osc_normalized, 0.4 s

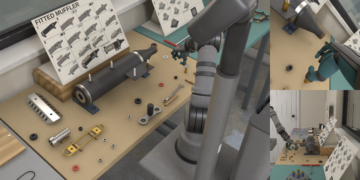R 416 -380 892, 1 1 -100, 98 -18 1, 17, tips 14 19 91, 14 60 92, 5 36 62. Base. Camera -286 710 1828, 51 -56 -66, -74 -67 0

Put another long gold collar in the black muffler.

[-0.110, -0.180, -0.107, -0.002, 0.008, -0.010, 0.59, 0.000, 0.000, 0.000, 0.000, 0.000, 0.000, 0.000, 0.000, 0.000, 0.000, 0.000, 0.000]
